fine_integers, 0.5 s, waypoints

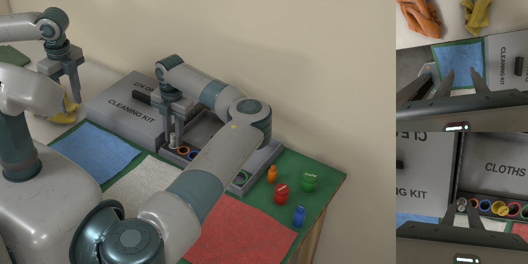R 616 106 52, 1 0 -100, 0 -100 0, 30. L 441 352 188, 0 -1 -100, 100 0 0, 49. Base. Camera -268 -618 1048, 62 44 -65, 58 -81 0
61573,10550,5206,-31411,-62,-165,3012,44057,35242,18835,22156,22200,-44,4906,0,0,0

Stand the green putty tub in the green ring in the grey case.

61633,10241,8535,-31410,-60,-166,3012,44054,35262,18827,22166,22189,-39,4906,0,-1,6
